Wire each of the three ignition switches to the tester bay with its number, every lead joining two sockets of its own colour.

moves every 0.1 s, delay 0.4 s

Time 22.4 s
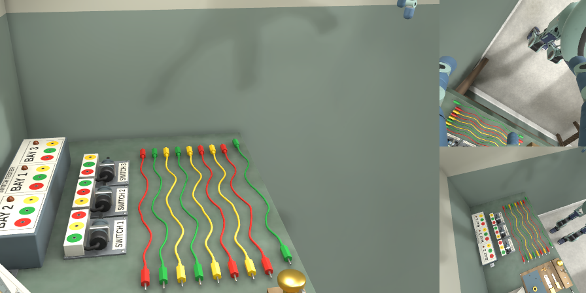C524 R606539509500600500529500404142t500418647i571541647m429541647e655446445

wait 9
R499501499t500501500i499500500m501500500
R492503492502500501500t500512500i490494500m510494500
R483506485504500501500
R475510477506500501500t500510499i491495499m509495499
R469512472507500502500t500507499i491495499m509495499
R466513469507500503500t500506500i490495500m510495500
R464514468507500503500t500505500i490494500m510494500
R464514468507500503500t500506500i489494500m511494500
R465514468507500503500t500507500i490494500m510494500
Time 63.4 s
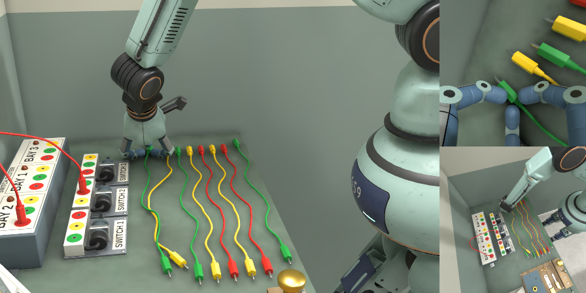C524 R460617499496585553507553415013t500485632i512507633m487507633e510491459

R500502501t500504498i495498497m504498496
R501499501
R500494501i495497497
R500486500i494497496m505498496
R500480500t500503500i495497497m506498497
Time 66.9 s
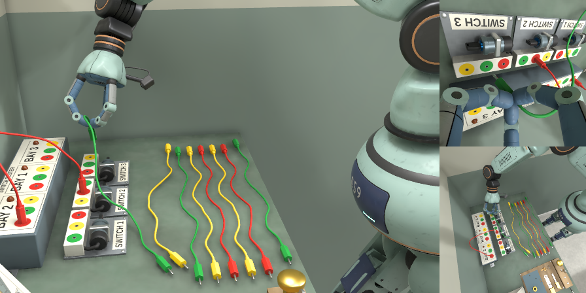C524 R436594470480582447477443421001t500492630i509503633m492503633e514490477

hold
hold
hold
R497501500500500499500
R493502500499500498500
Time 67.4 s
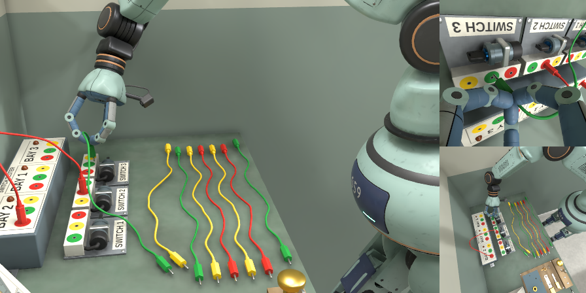C524 R436599470479582447477443421001t500492630i509503633m492503633e512494478

R493503499499500498500
R494503498
R496503498
R498503499
R499502500501500500500
R501502502503500499500
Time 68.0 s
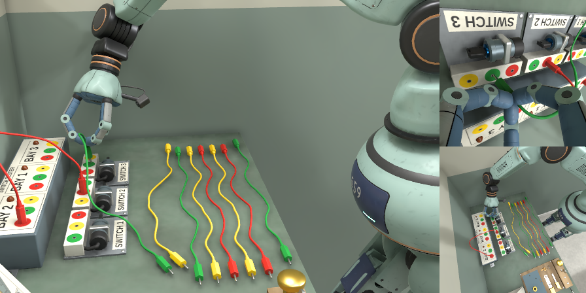C524 R434600470481582446476443422001t500492630i509503633m492503633e510497478

R502501504507500497500
R502501505510501496500
R502501504510500497500
R502503503507500498500t500502499
R502503502504500498500t500503499
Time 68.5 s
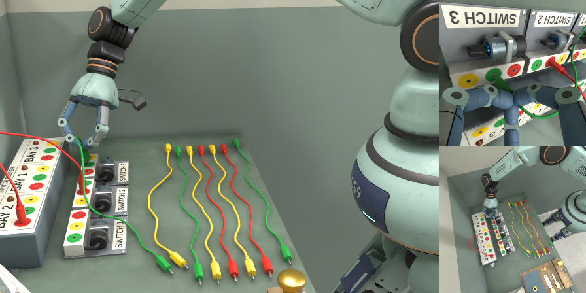C524 R433601470482584449475446420001t500492630i509503633m492503633e510497477

Rt500503498i489496493m511496493
R500502500t500504498i488496492m512495492
Rt500505497i487495491m513495491
hold
R500504500t500506496i485494489m515493489
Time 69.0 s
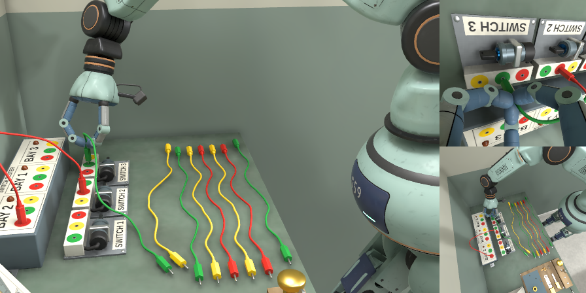C524 R434602472485590460473457414001t500492631i509503633m491503633e510495474

R500507500m515493488
R500511499
R500511499
R500512499t500506496
R501512499
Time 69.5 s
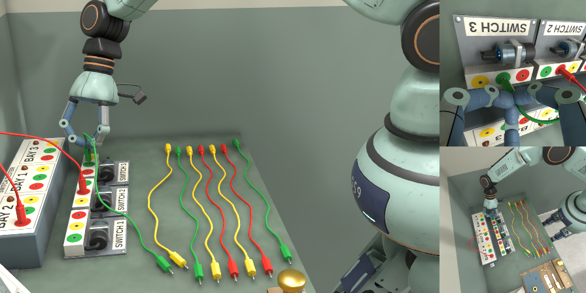C524 R434602472486591460473458414001t500493631i509503633m492503634e510495475

R501509499
R500508500
R499508500
hold
hold
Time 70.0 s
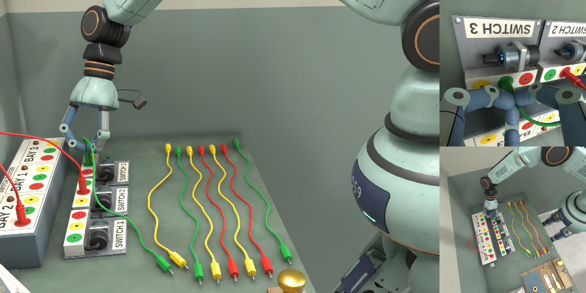C524 R434604472485591460473458414001t500494630i509504633m491504633e509496475

R499503499t500505497m515493489
R499499499t500500499i492497493m508496493
R499497499t500493502i501502498m499502498
R500495500t500491502i505505499m494505499
R501490503i506506500m494506500
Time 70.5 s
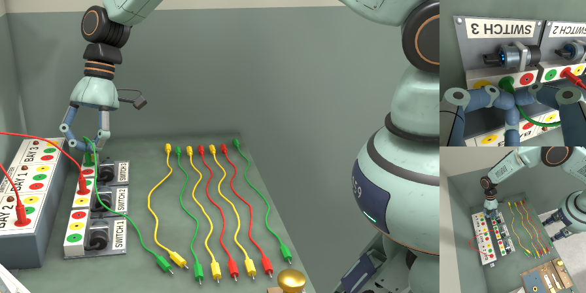C524 R434604472486591460473458414001t500493630i509504633m491504633e509497475

R503484507t500496501
R505474513i502501501
R507465516
R505464511
R502467504
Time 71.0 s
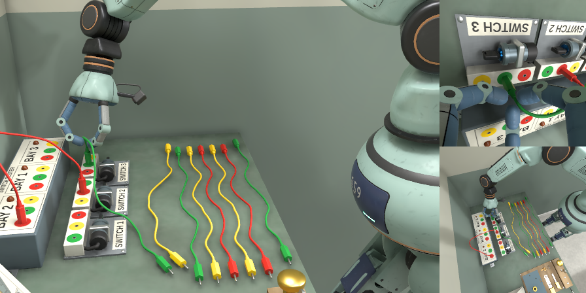C524 R434600474486591460473458414016t500484632i514508632m486508632e511494475

R500462500
R499453499
R500451498
R502454495500499499500t500494500i505503500m495502500
R506462485501496497500t500492500i506504500m494503500
